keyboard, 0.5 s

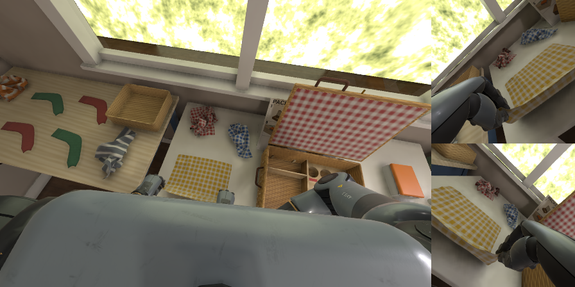R 32 731 94, 7 100 6, 23 -8 97, 0, tips 16 47 122, 24 53 126, 6 47 123, -14 43 56. L -247 729 153, -3 100 8, -22 7 -97, 0, tips 14 -43 122, 24 -54 124, 6 -51 122, -14 -43 57. Base. Head 6 63. Camera 1602, 0 89 46, 100 0 0

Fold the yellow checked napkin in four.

R> d9 r2 w42 k7 j2 L> d9 r2 w41 k7 j2
